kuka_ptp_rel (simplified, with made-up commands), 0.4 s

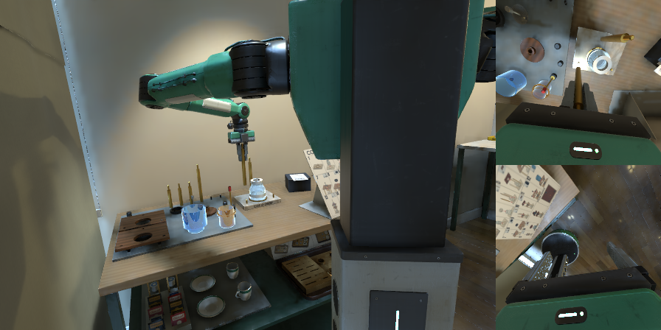R joints 123 69 -106 116 -74 98 -134, 479 -368 472, 0 0 -100, 0 -100 0, 110. L joints 88 65 -102 107 85 -77 73, 537 380 237, -1 0 -100, 52 -85 -1, 15. Torso joints 744. Base. Camera -578 164 461, 96 17 -22, 16 -98 -7

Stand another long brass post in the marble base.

R: PTP_REL {A1 0.55, A2 -0.17, A3 0.33, A4 -0.35, A5 0.57, A6 0.69, A7 -0.05}
L: PTP_REL {A1 -1.01, A2 -0.97, A3 -2.71, A4 -0.99, A5 -1.32, A6 3.41, A7 0.42}
L: GRIP(0.2)
SET_torso({t1 -6.7})
